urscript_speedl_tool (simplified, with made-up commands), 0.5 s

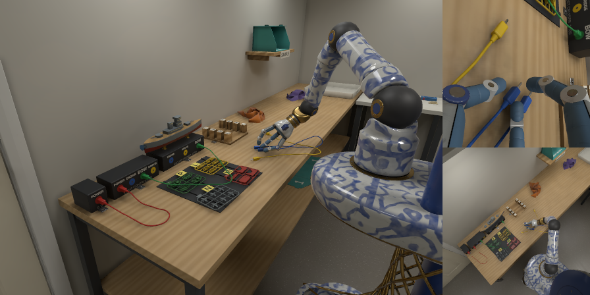R 181 485 1110, -76 64 -15, -46 -37 81, 30, tips 0 -23 146, 20 11 147, -19 12 147. Base. Camera 514, 0 41 91, 100 0 0

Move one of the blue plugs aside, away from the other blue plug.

speedl(in_tool([-0.011, 0.001, 0.014, -0.04, 0.05, -0.01]), a=5)
rq_move(215)
set_thumb([0.000, 0.006, 0.000])
set_index([-0.008, -0.004, 0.000])
set_middle([0.017, -0.002, -0.002])
set_base([0.000, 0.000, 0.000])
